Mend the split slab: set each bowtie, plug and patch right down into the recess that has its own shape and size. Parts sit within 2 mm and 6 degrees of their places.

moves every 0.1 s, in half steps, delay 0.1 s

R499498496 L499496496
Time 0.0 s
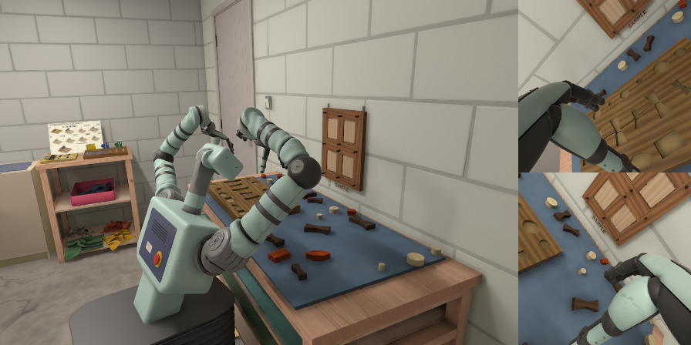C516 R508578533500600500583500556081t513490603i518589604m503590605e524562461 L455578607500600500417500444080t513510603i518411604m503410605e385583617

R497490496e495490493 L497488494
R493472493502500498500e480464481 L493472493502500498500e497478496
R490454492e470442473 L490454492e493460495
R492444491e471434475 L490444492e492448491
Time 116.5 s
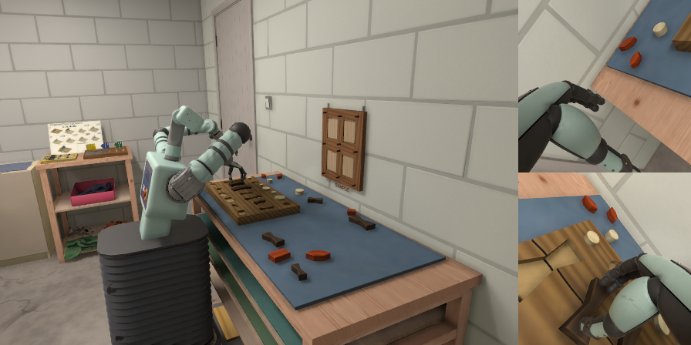C516 R465626662500600500587501550049t513510604i517572606m503571605e475553588 L450608741500600499401500486080t513510603i518411604m503410605e357572718

R501522496500500500500t500496500
R501524496t500495500
R502524498
R502526498t500495500m501502501
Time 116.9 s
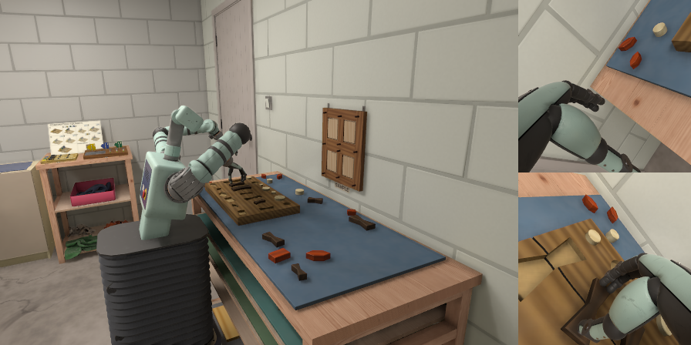C516 R466627662500600500587500550050t513509604i517572605m503571605e476554588 L449608740500600499401500486080t513510603i518411604m503410605e357571718

Rt500495500i501502500m501503501
R500526498t499494500
hold
Rm500504502
Rt499494501i500503500m500505502
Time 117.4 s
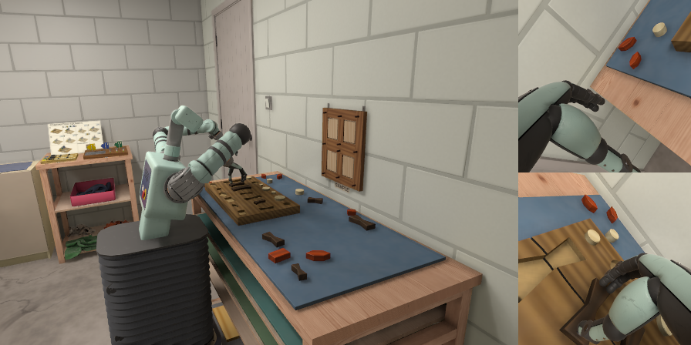C516 R466627662500600501587500550050t513508604i518571605m504570605e476554588 L449608740500600499401500486080t513510603i518411604m503410605e357572718

R499522496t499493501i500504500m500506502
R509498494t499490500i500507500m500509501
R525474491t499491500i500503500
R556466485502502500500t500497500i500500501m500508501
R583472476502504500500t500503500i500498500m500499500
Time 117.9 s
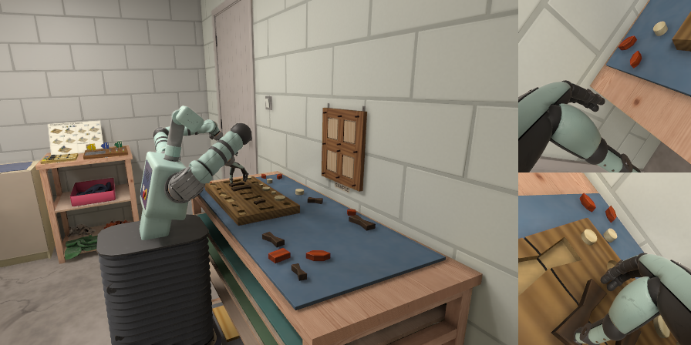C516 R469625662499600499587501550064t512500605i518576605m504577606e477553586 L450609741500600499401500486080t513510603i518411604m503410605e357572718

R596484471500506498500t500504500m500496500
R601494474500506498500t500504500m500496499
R599498477500504500500
R599498477500504500500
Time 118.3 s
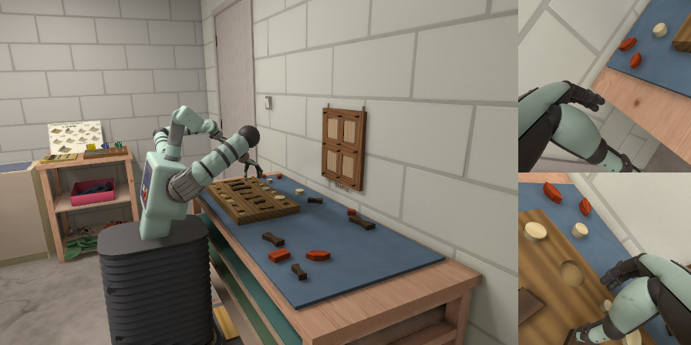C516 R489622657500600500589500546059t512503605i518574605m504575606e486556576 L450608740500600499401500486080t513510603i518411604m503410605e357572718

R601498474500506498500
R601498474502506498500
R599498475502504500500
R599498475500504500500
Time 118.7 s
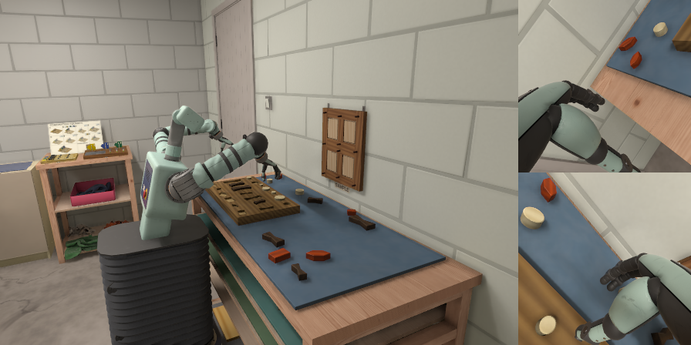C516 R512622652500600500590500543058t512504605i518574605m504575605e493562567 L450608741500600499401500486080t513510603i518411604m503410605e357572718

R599500475500506498500
R597506475502506498500
R587516477502504498500
R574524482500504498500
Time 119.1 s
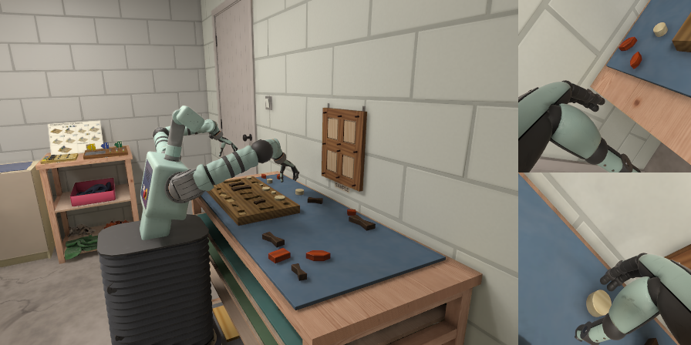C516 R535623647499600500592501540058t512504605i518574605m504575605e497569564 L450608741500600499401500486080t513510603i518411604m503410605e357572718

R546526487
R519524494e502520510
R504514497e500508508
hold
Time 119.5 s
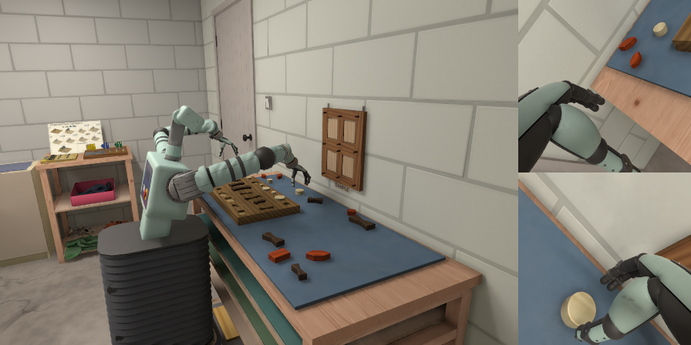C516 R546629644500600499592501538058t512504605i518574605m504575605e499575565 L450608741500600499401500486080t513510603i518411604m503410605e356571718

hold
hold
R498510498502502500500
R498522498t500501500i500498500m500498500
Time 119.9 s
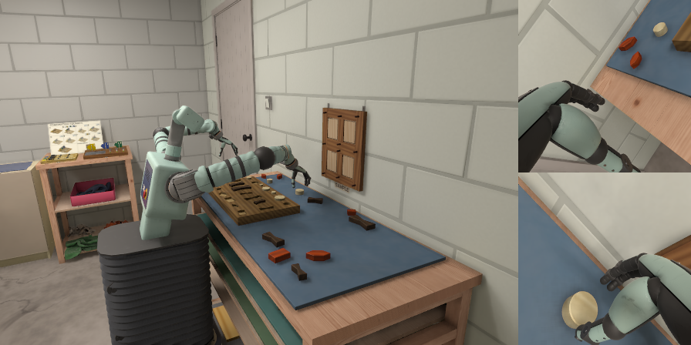C516 R546630644500600499592500538058t512504605i518574605m504575605e499575565 L450608741500600499401500486080t513510603i518411604m503410605e356571718

R498526498t500502500i500497500m500499500
R498524498t500508500i500494500m500497500
R498514498t500503500m500495500
R497506496t500507500i500495500m500490500
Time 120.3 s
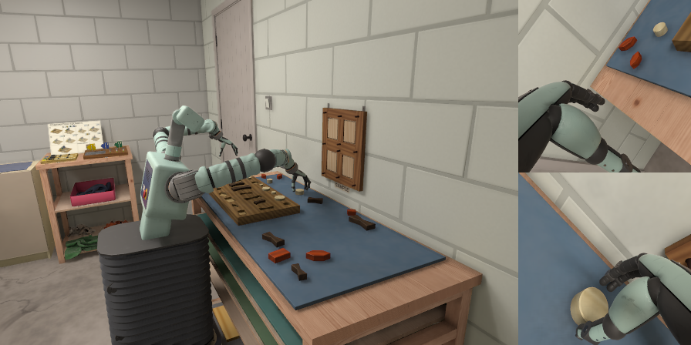C516 R546635644500600500593500537053t513507605i518571605m504573605e499578565 L450608741500600499401500486080t513510603i518411604m503410605e356571718

R497502496t500503500i500495500m500495500
Rt500503500i500495500m500495500
Rt500503500i500496500m500496500
Rt500499500i500500501
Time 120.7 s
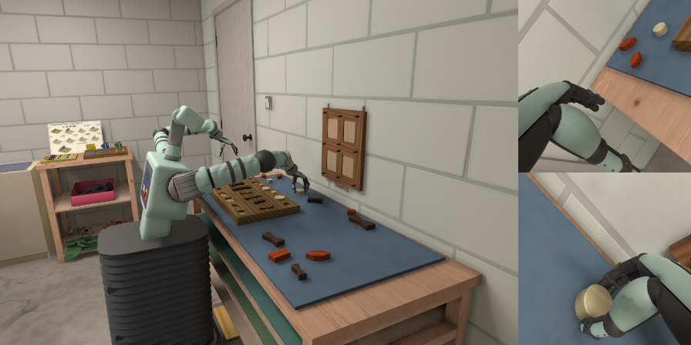C516 R546637644500600500593500537041t513512605i518565605m504566605e499578565 L450608741500600499401500486080t513510603i518411604m503410605e356571718

Rt501507499i500496500m500499500
Rt501515497i500491498m500497499
R497494496
R497478496
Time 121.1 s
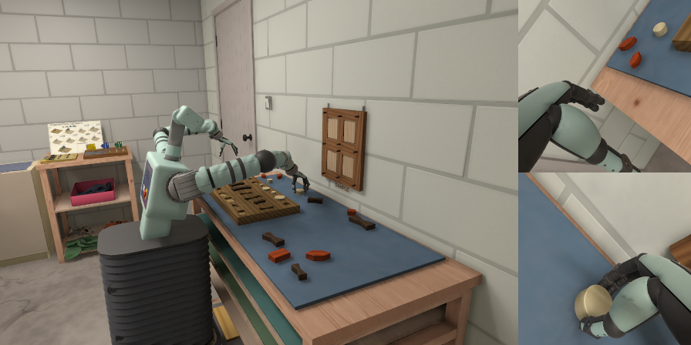C516 R546637644500600500593500537038t513513604i518563606m504564605e499578565 L450608741500600499401500486080t513510603i518411604m503410605e356571718

R494458499t501514498i499489498m500494499
R475440509
R453434519
R430450530
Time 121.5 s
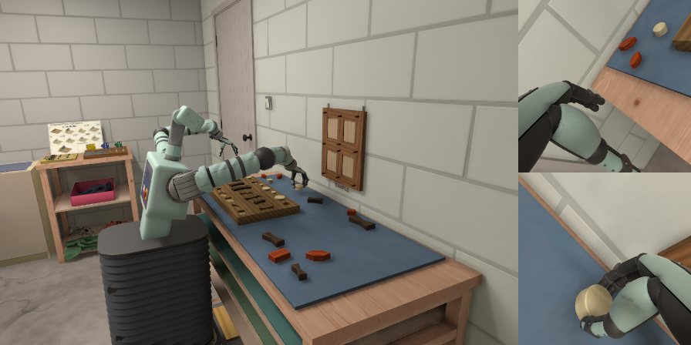C516 R544629645500600500593500537037t513514604i518563605m504563605e498574565 L450608741500600499401500486080t513510603i518411604m503410605e356571718

R415472537500498502500t501514498i500492499m500496499e479470530
R412488539t501513498
R412494537t501512498
R410498538i499492499
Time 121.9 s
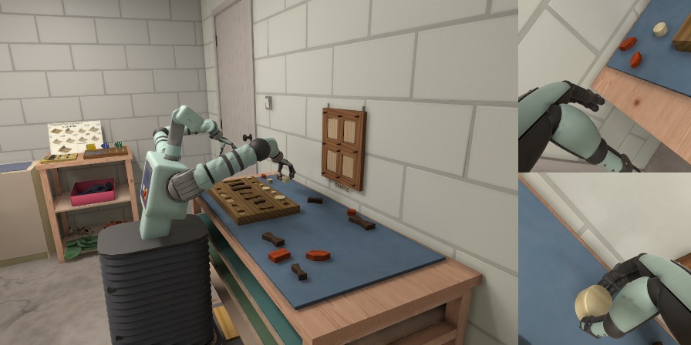C516 R527622654500600500592500538037t513513604i518563605m503563605e494567570 L450608741500600499401500486080t513510603i518411604m503410605e356571718

R410496540
R408496540
R410498540
R419504536t500514498i500491498
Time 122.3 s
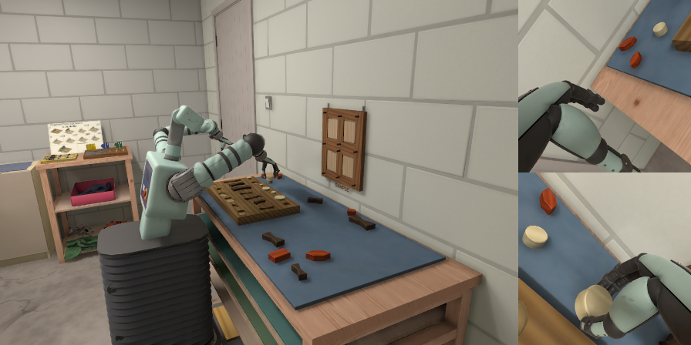C516 R507622663500600500593500538037t513513604i518563606m503563605e488563580 L450608741500600499401500486080t513510603i518411604m503410605e357571718

R432508529
R452512517t500513498
R473512507t501513498i499492499
R490506502
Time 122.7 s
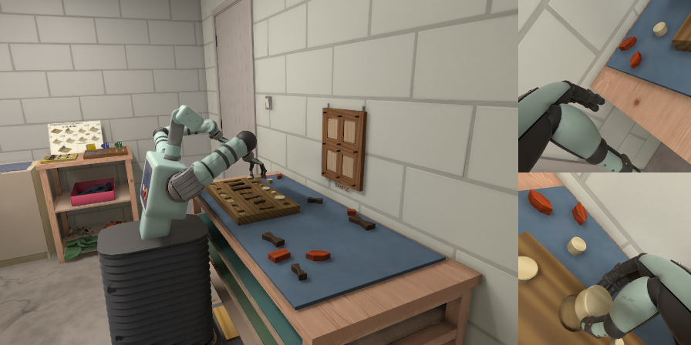C516 R492624670500600500593500538037t512513604i518562605m503563605e481562588 L450608741500600499401500486080t513510603i518411604m503410605e357571718

R496500499
hold
hold
R497502496500500498500t501512499
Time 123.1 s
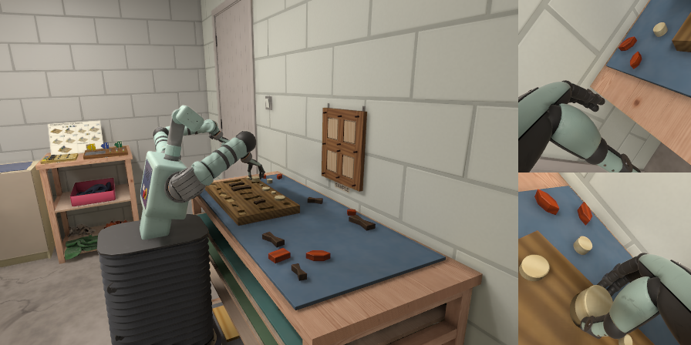C516 R491626671500600500592500538037t512513604i518563606m503563605e481562589 L450608741500600499401500486080t513510603i518411604m503410605e357571718

R495508497499500496500t501511499i500493499
R497508496
R499506496
R499506496t501510499
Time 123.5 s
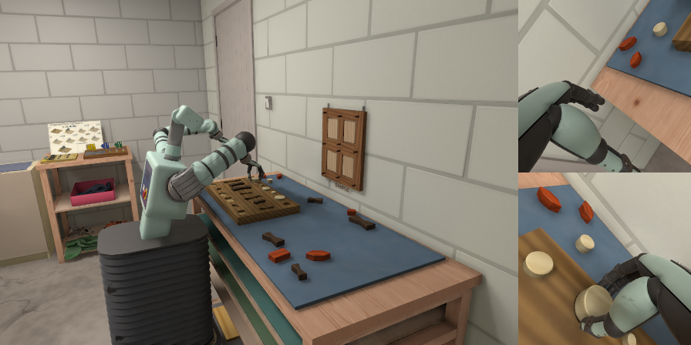C516 R490627671501600500592499538037t512513605i518563606m503563605e480563590 L450608741500600499401500486080t513510603i518411604m503410605e357571718

R499508496i499494499
R500510498m501497499
R500508498
R499506496
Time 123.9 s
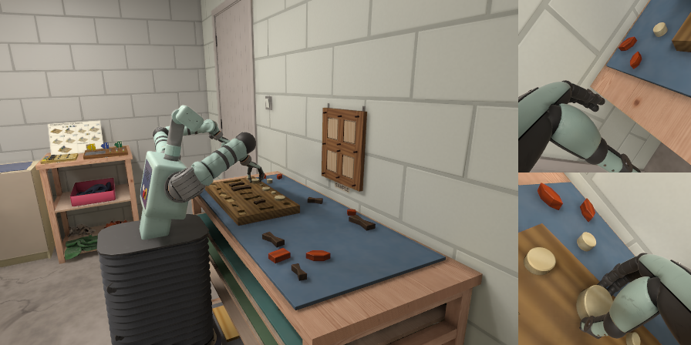C516 R490629671501600500592499538037t512513605i518563606m503563605e481564590 L450608741500600499401500486080t513510603i518411604m503410605e357571718

Rt501513498i500493498m500496499
Rt501514498i500492498
Rt501515497i500491498m500495499
Rt501512498i499493499m500496499
R500502498t500504500i500498500m500499500
R500498498t500499500i500501500m500501500
R497494496t500499500i500501500m500502500
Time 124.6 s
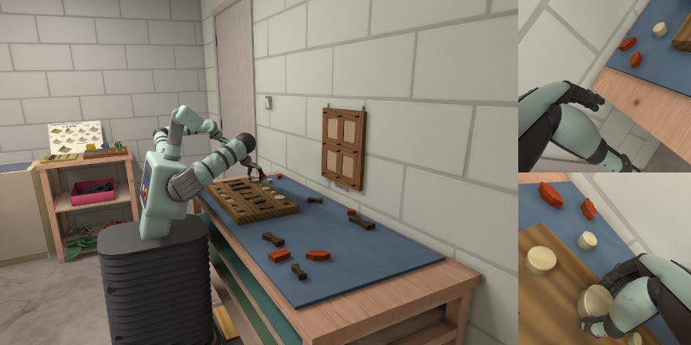C516 R490630671501600500592499538037t513513604i518563605m504563605e481564590 L450608741500600499401500486080t513510603i518411604m503410605e357571718

R497488496t500498500i500502500m500502500
R497478496t500498500i500502500m500503500
R493472493t500499500i500501500m500501500
R477476486t500501500i500501500e489478498
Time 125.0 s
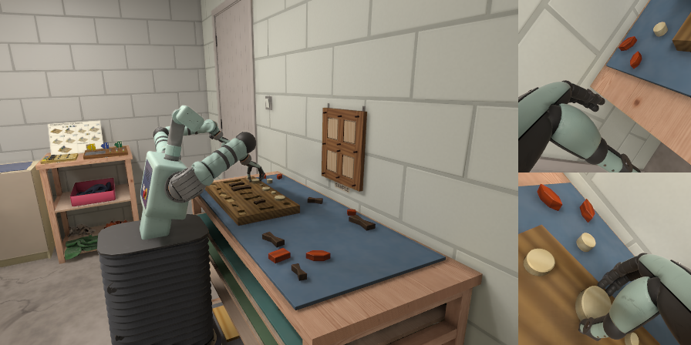C516 R490628671501600500592499538042t512510605i518565605m503566605e480563590 L450608741500600499401500486080t513510603i518411604m503410605e357571718

R464486481t500502500
R471494485500500502500
R486500492
R497504496
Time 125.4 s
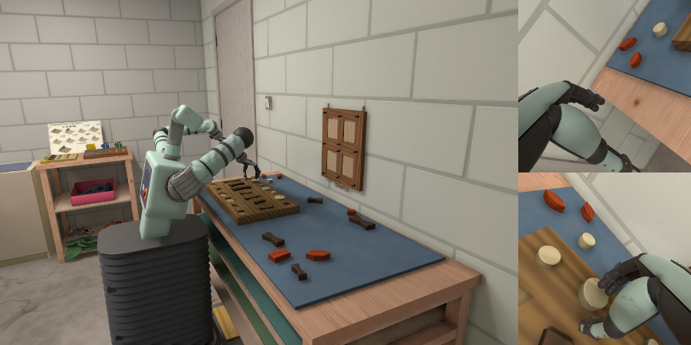C516 R484625668501600500592499538042t513511605i518566605m503566605e479558589 L449608741500600499401500486080t513510603i518411604m503410605e357571718

R499510496
R499512496
R499514496
R499518496
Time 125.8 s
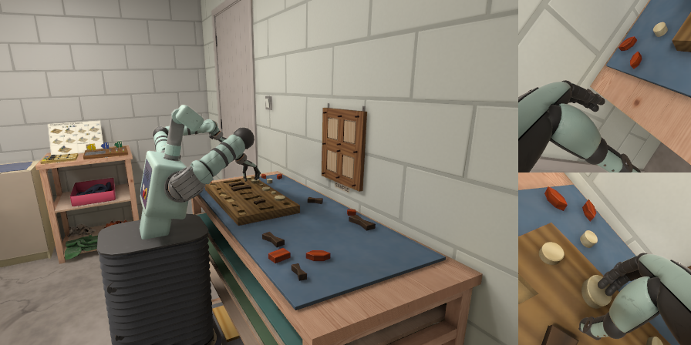C516 R484626668501600500592499538042t513512605i518566605m503566605e479559589 L450608741500600499401500486080t513510603i518411604m503410605e357571718

R499520496m500500501
R502522498m500501501
R502524498
Ri499501501
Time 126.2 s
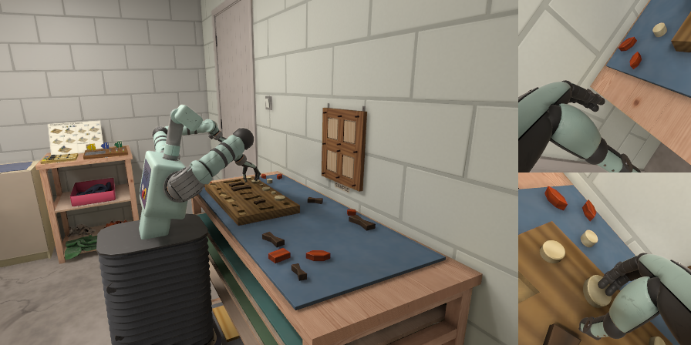C516 R484627668502600502592497538041t513512605i518566605m503565604e479560589 L449608740500600499401500486080t513510603i518411604m503410605e357571718

Rm500502502
hold
Rm500503502
R501520494t500498500i499505501m500506502
R508496488t500497500i499507501m500508502
R522472477495502507500i499507501m500508502
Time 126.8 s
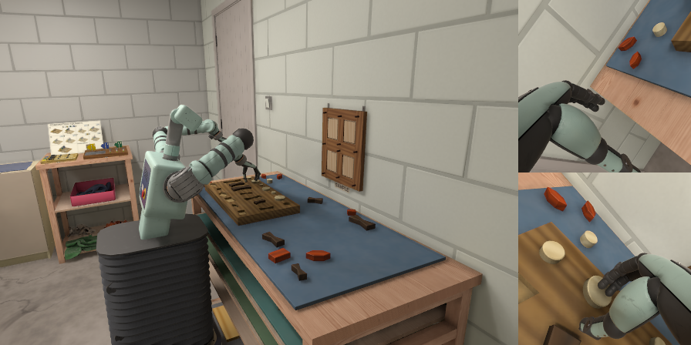C516 R484627668503600502592497538041t513512605i518565605m503565605e479560589 L449608740500600499401500486080t513510603i518411604m503410605e357571718

R547464456499508504500i500504500m500507501
R565472435500510502500i501499500m500500499
R573484425500510500500m500497499
R575494426498512500500
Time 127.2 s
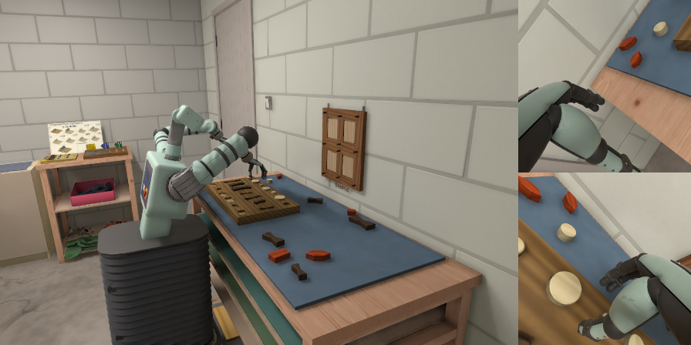C516 R494623659500600501594500534051t512509605i517572606m503573606e484556579 L450608741500600499401500486080t513510603i518411604m503410605e357571718

R578498428498512500500
R580498430500512500500
R580498428500512500500
R577496426500510500500
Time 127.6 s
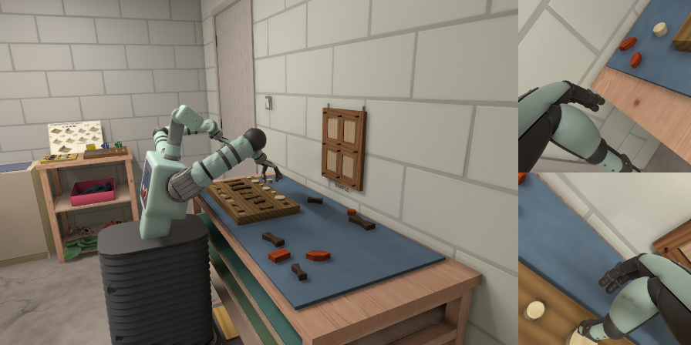C516 R512622643500600501597500526049t513509605i518570606m503570605e491557564 L450608741500600499401500486080t513510603i518411604m503410605e357571718

R575496426500510498500
R578498428498512498500
R578498428498512500500
R578498428500512500500
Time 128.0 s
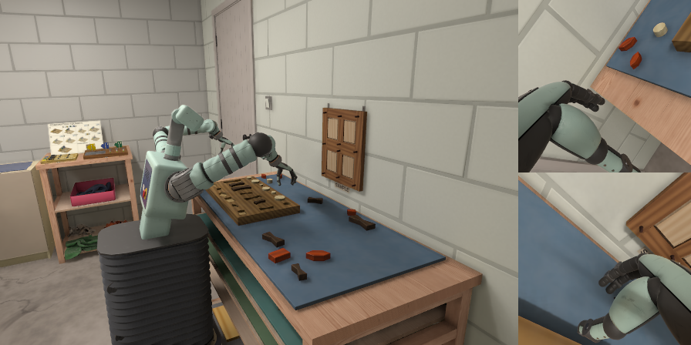C516 R529622627500600500598500518049t513509605i518570606m503570605e496559550 L450608741500600499401500486080t513510603i518411604m503410605e356571718

R578498428500512498500
R578498428500510498500
R578496428500510500500
R577498426500512500500e504514477
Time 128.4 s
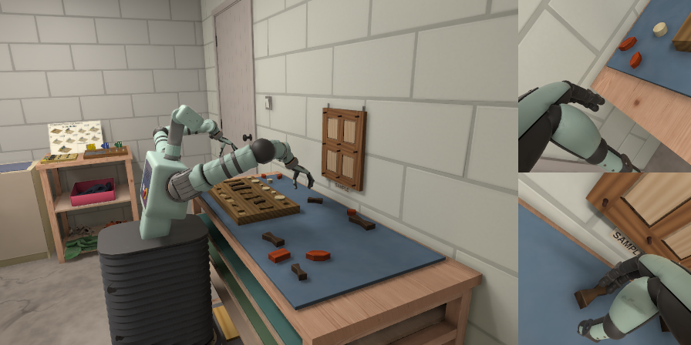C516 R547622612500600500600500509049t513509605i518570606m503570605e498563540 L450608741500600499401500486080t513510603i518411604m503410605e356571718

R577498426500512498500
R578496428500512498500
R578496428500512498500
R576498428500510498500
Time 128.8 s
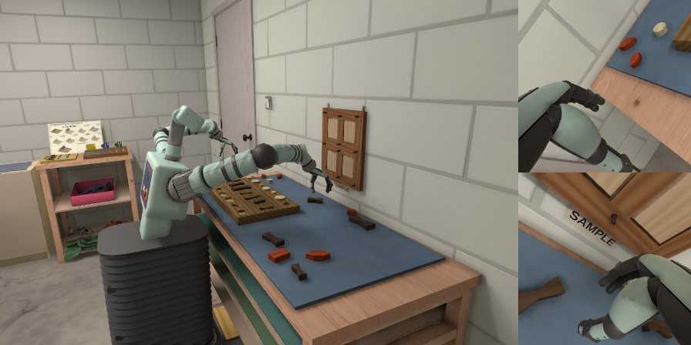C516 R565622596500600500600500500049t513509605i518570606m503570605e498567534 L450608741500600499401500486080t513510603i518411604m503410605e356571718

R576500428502510500500
R576506430500512500500
R569516438500510498500
R559524446500508498500
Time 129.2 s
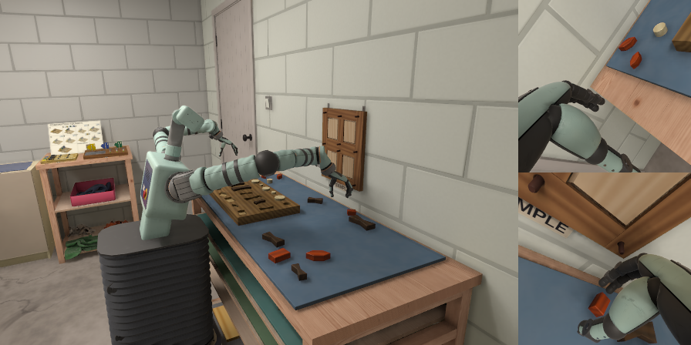C516 R582623580499600500600501492049t513509605i518570606m503570605e501574534 L450608741500600499401500486080t513510603i518411604m503410605e356571718

R536528465500506498500
R515526483
R503514493500502498500
hold
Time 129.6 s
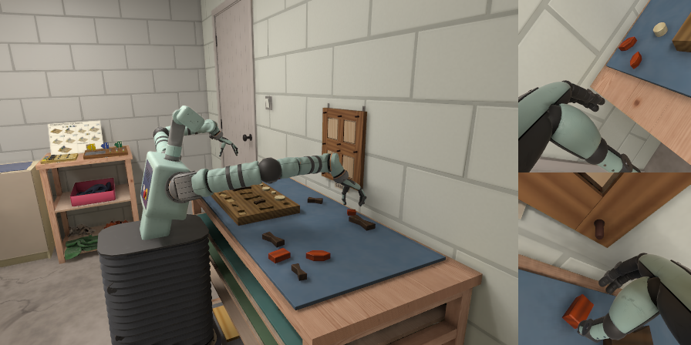C516 R592629571499600500599501487049t513509605i518570606m503570605e503581538 L450608741500600499401500486080t513510603i518411604m503410605e356571718

hold
hold
R498498498
R496506499
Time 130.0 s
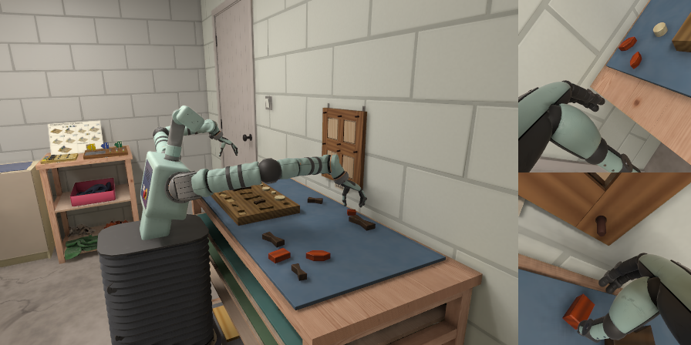C516 R592629571500600500599500487049t513509605i518570606m503570605e503581538 L450608741500600499401500486080t513510603i518411604m503410605e356571718

R494518501
R494526501t500501500
R494528501t500506500i500497500m500498500
R496520499500498500500t500502500i500499500
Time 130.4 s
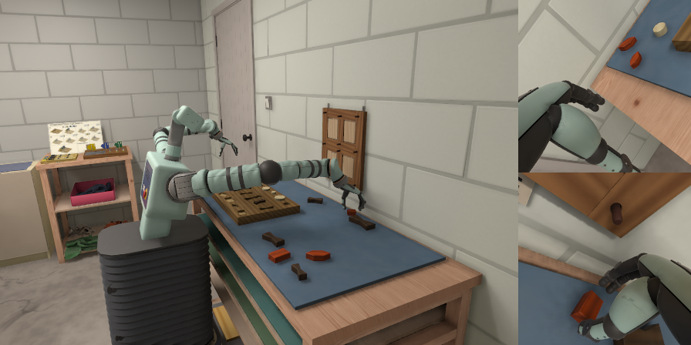C516 R591634572500600500599500487048t513509605i518570606m503570605e503582537 L450608741500600499401500486080t513510603i518411604m503410605e356571718

R497510496t500506500i500494500m500492500
Ri500489500m500489500
R496498499t500504500m500495500
R496498499t500504500m500495500
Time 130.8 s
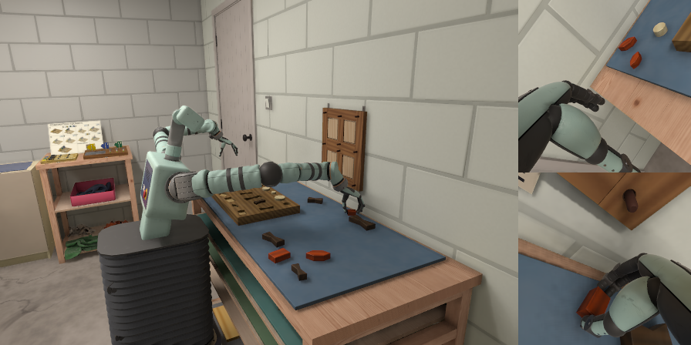C516 R591637572500600500599500488034t513515605i518562606m503561606e503584537 L450608741500600499401500486080t513510603i518411604m503410605e356571718

Rt500501499i500497499m500499499
Rt501509498i500493498m500496499
Rt501517496i499489497m500495498
Rt502521495i499487496m500494498
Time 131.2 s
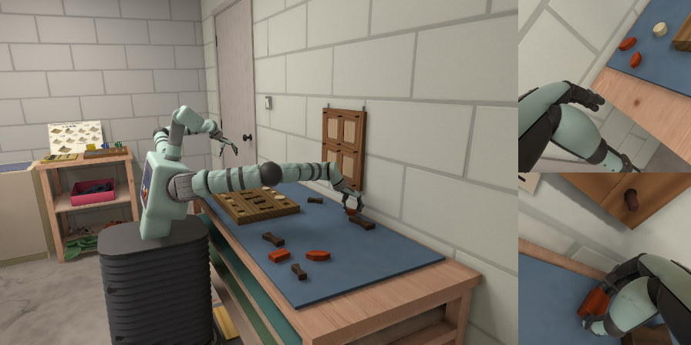C516 R591637572500600500599500488030t513516604i518558605m503559605e503584537 L450608741500600499401500486080t513510603i518411604m503410605e356571718

R498484498e498494511
R496462499502498500500t502520495i500486496m500493498e497482507
R479442506500490500500
R451434520500476500500
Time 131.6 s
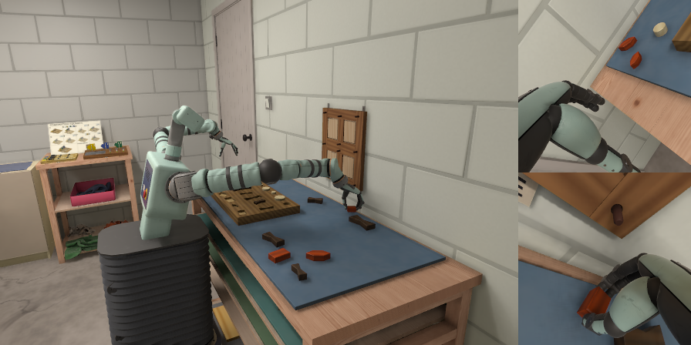C516 R591632572500600500599500489029t513517604i518558605m503559605e503581537 L450608741500600499401500486080t513510603i518411604m503410605e356571718

R427442532500468500500
R412466539500466500500
R405486545500464500500
R402494550500464502500
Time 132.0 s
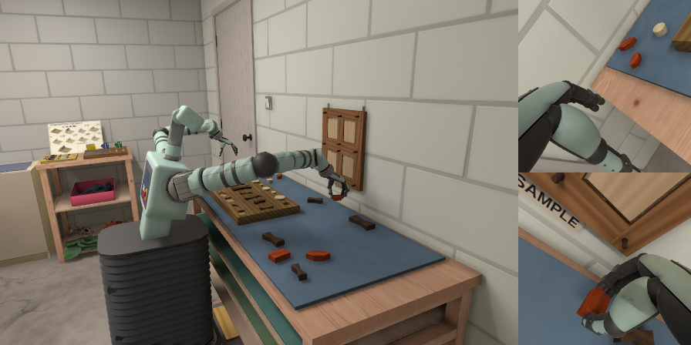C516 R574622580501600500599499513029t513517604i518558605m503558605e499572525 L450608741500600499401500486080t513510603i518411604m503410605e356571718

R402498550500464502500
R401498548500464502500e488486482
R401498548500464502500
R399498548500464502500
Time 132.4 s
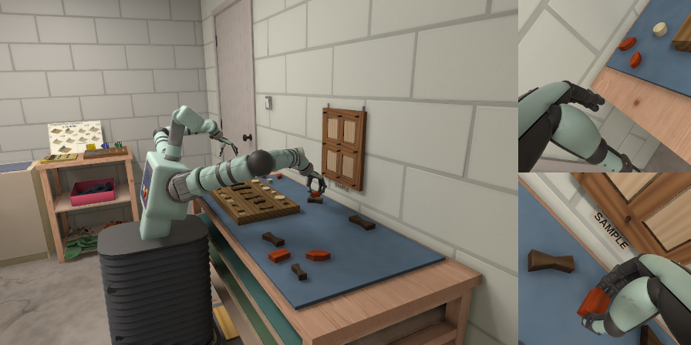C516 R553622591501600500592499539029t513517604i518558605m503558605e495569518 L450608741500600499401500486080t513510603i518411604m503410605e357571718

R401498548500464502500
R402498550500464502500
R402498550500464502500
R401498548500464502500
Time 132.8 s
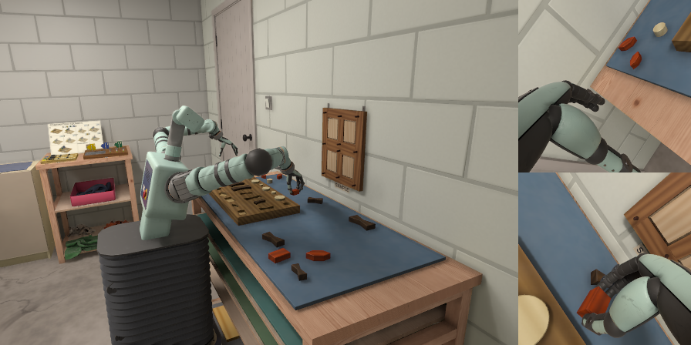C516 R532622602502600500578499562029t513517604i518558605m503558605e493567516 L450608741500600499401500486080t513510603i518411604m503410605e357572718

R399498548500464502500
R402496550500464502500
R402498550500464502500e509490535
R401498548500464502500e508488541
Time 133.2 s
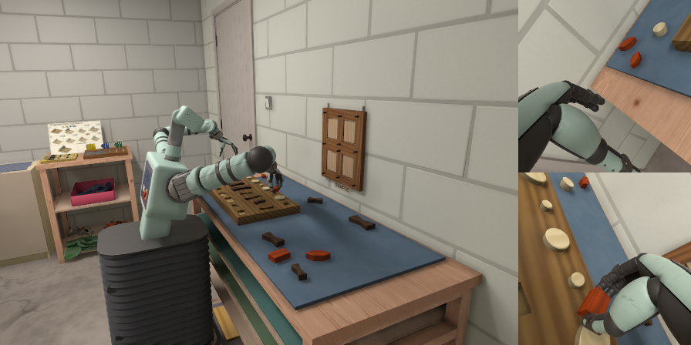C516 R510622614501600500558499581029t513517604i518558605m503558605e494566520 L450608741500600499401500486080t513510603i518411604m503410605e357572718

R399498548500464502500
R401498548500464502500
R403498547500464502500
R403498547500464502500
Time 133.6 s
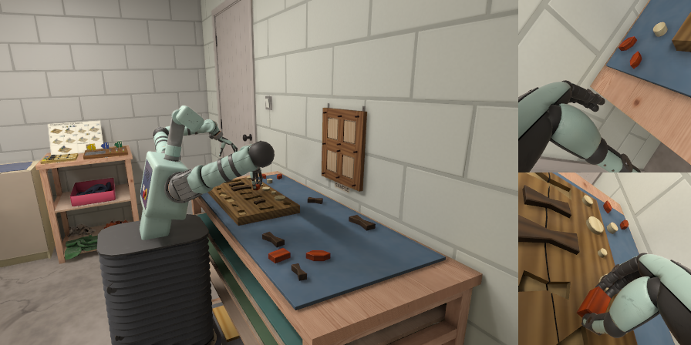C516 R489622625501600500534500594029t513517604i518558605m503558605e496563530 L450608741500600499401500486080t513510603i518411604m503410605e357571718

R401498546502464502500
R403496545502464500500
R403496547500464500500
R403498547500464502500
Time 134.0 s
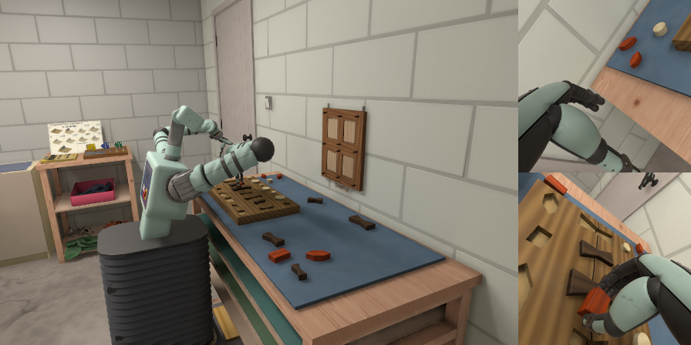C516 R467622636501600500507500600029t513517604i518558605m503558605e497562545 L450608741500600499401500486080t513510603i518411604m503410605e357571718

R407502545502466502500
R414506541502470502500
R431510532500476502500
R457516519500486500500
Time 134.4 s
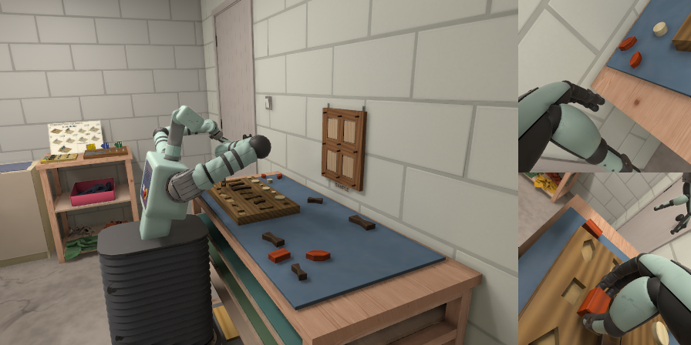C516 R448623646501600500483500598029t513517604i518558605m503558605e495563563 L450608741500600499401500486080t513510603i518411604m503410605e357571718

R477514508502492500500
hold
R498498498
hold
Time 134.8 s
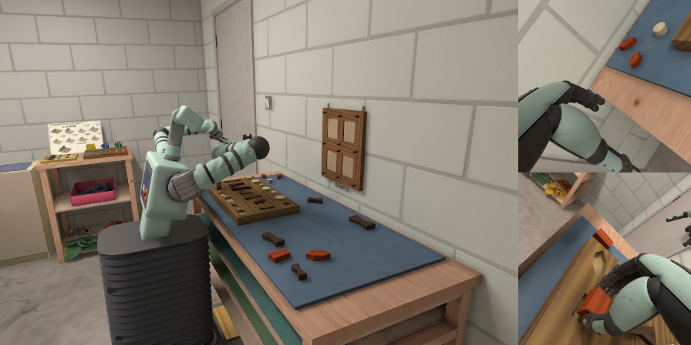C516 R443626648501600500477500597029t513517604i518558605m503558605e494565569 L450608741500600499401500486080t513510603i518411604m503410605e357571718

hold
R499504496500502502500
R499508494498502502500
R499508494498502500500
R499506496
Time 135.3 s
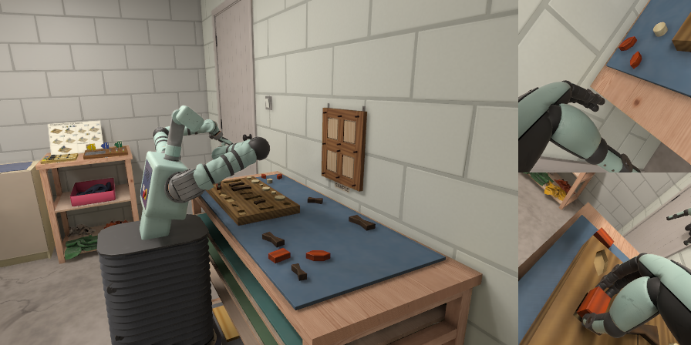C516 R443627648500600500478500598029t513517604i518558605m503558605e494566569 L450608741500600499401500486080t513510603i518411604m503410605e357571718

R500506498
R500508498
R499508496
R499508496
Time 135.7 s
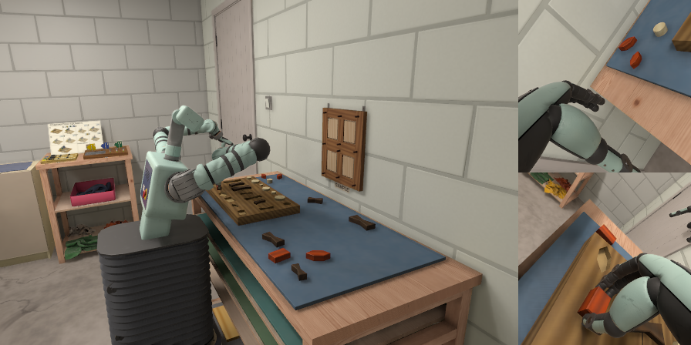C516 R443629648500600500479500598029t513517604i518558605m503558605e494567570 L450608741500600499401500486080t513510603i518411604m503410605e357571718

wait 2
R499502496t502515497i499490498m501495499
R499500496500500500500t500505499i500496499m500498499
R499496496t500499500i500501500m500501500
R499490496t500499500i500501500
